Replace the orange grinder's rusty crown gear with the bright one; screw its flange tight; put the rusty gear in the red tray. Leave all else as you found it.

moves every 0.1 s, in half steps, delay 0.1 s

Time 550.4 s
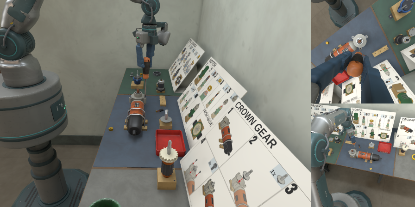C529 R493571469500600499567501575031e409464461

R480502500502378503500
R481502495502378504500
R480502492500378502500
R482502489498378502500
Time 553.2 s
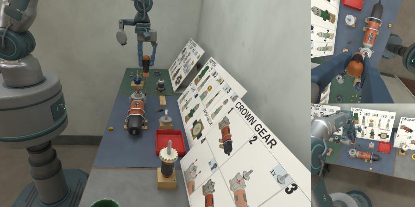C529 R487569464501600499401501512031e403460458

R502498516502620500500
R505496515501620497500
R508496514500620497500
R511496512500622497500
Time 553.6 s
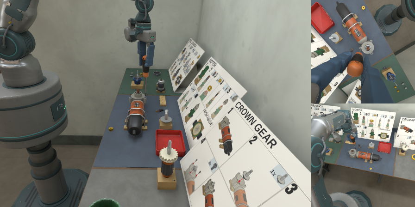C529 R488569467501600499444501583031e404460460

R513498509501622498500
R515498504501620498500
R514498501500620498500
R513496496500622498500
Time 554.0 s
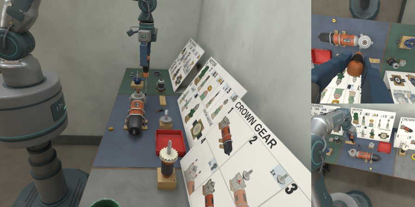C529 R492569469500600499538501593031e407462461

R512496493500622500500
R512496489500620500500
R512498487499620499500
R508498486498620499500
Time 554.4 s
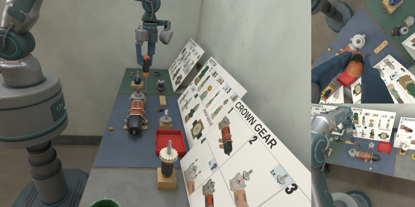C529 R495569467499600499595501531031e409464460

R503496484498614499500
R499496488498574500500
hold
R498498500500504500500
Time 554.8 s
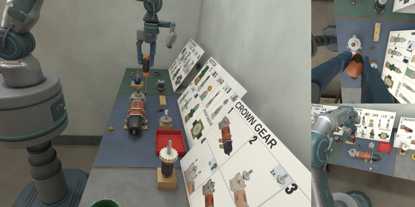C529 R495569465499600499597501477031e410464459

hold
hold
R496502501
R496508501
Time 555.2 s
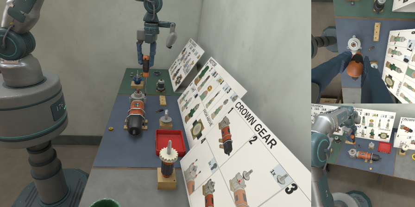C529 R496569465499600499597501477031e410464459

R496512501502500500500
R497510503502494500500
R496506507502452500500
R493504514500408500500
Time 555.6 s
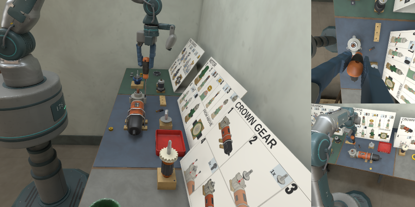C529 R495571466499600500599501489031e411465459

R490504515502384500500
R487504513502378502500
R484504510501378502500
R482504508502378501500
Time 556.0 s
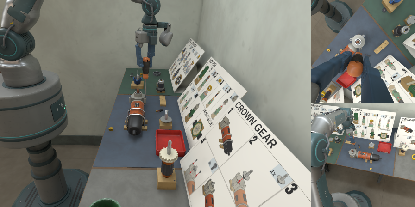C529 R494571468499600499581501559031e410464460

R480504504501378501500
R480504500502376503500
R481504497502376504500
R480504493500378502500
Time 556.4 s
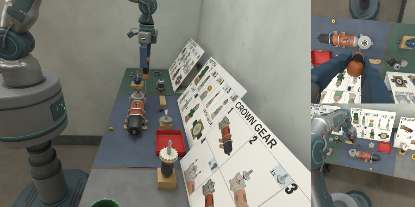C529 R490571469499600498496502600031e407462461

R482504489500378502500
R485504486500378502500
R488504483501378503500
R491504482499378502500
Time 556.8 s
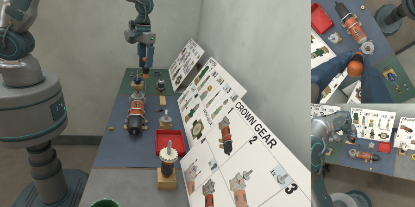C529 R487571467500600498429501570031e405461460

R496504482498378501500
R500504482498378501500
R504504483498378500500
R508504484498378498500
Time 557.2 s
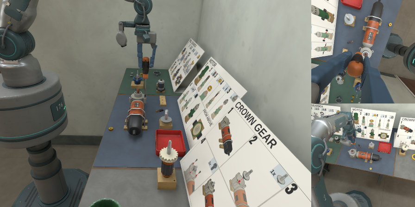C529 R487571463501600499400501491031e404460459

R511504488498378498500
R513504490499378497500
R515504493500378497500
R516502497500386497500
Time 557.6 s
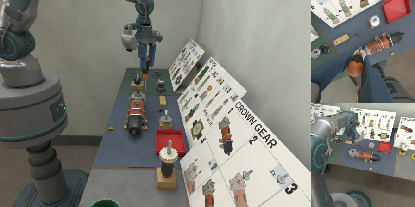C529 R490571461501600500442500418031e405461457

R511494499501426497500
R504484501501470496500
R498482500
R496488501499506496500
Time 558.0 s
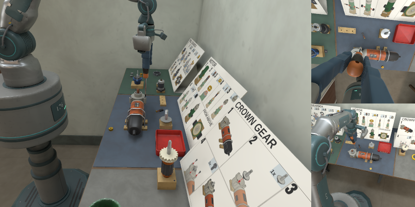C529 R492569461502600501482501402031e406461457

R490496502500548500500
R486498503500592502500
R480498504501616502500
R481496506500620500500
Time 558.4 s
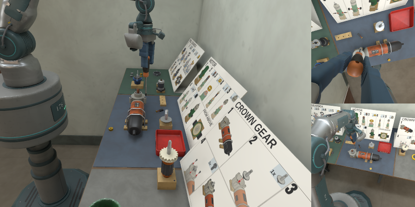C529 R490569461502600500443501418031e405461457

R484496512500620500500
R488496513502620501500
R491498516502620501500
R494498517502620500500
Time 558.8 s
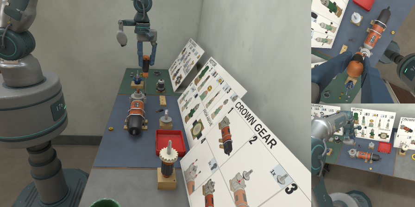C529 R487569463501600499400501490031e403460458

R496498518500620500500
R502498516500620500500
R505498515502620499500
R508498514500622497500
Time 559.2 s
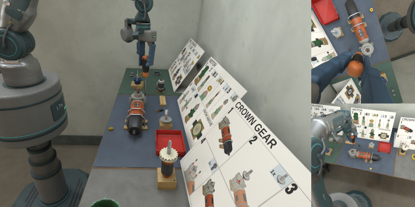C529 R487569467500600499428501569031e403460460

R511496512500622497500
R513496509499620497500
R514498504501620498500
R514498499500622498500
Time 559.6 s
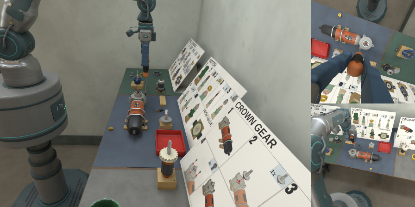C529 R491569469500600499517501599031e406462461

R515496495500622498500
R515496494500620500500
R513498491500620500500
R509498487499620499500
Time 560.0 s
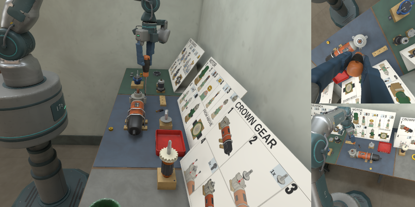C529 R494569468499600499586501551031e409464460

R506496485499622497500
R503496484499614497500
R499498488500572500500
R498498496500528500500
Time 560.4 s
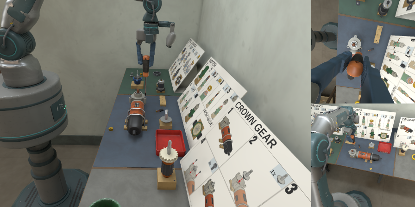C529 R495569465499600500598501479031e410464459

R498498500
hold
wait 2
R498496500500502500500
hold
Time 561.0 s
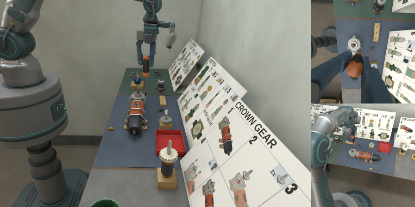C529 R495569465499600500597500477031e410464459

hold
R496498501
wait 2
R496500499
R495504497500500502500
